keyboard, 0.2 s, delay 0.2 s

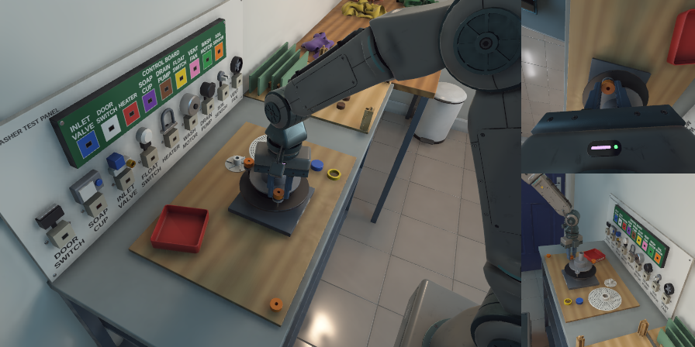R 63 563 534, 0 100 0, -99 0 12, 24. Base. Camera 1527, 3 69 72, 100 -4 0

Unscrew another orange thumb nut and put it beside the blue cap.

> s1 z15
